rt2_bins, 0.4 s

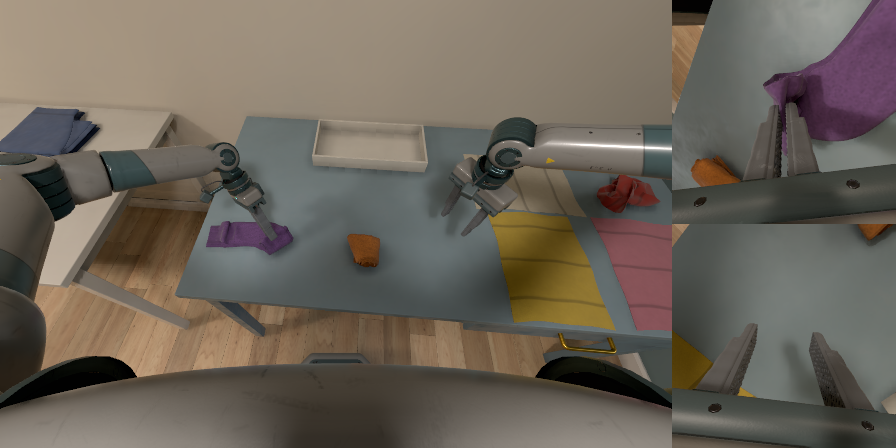R 503 -313 988, 1 0 -100, 84 55 1, 60. L 526 194 875, -36 -35 -87, 62 61 -50, 7. Base. Head 0 58. Camera 125 -1 1582, 53 0 -85, 0 -100 0

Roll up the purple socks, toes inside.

0 128 128 128 128 128 128 135 133 133 115 114 142 134 244 128 128 128 128 128
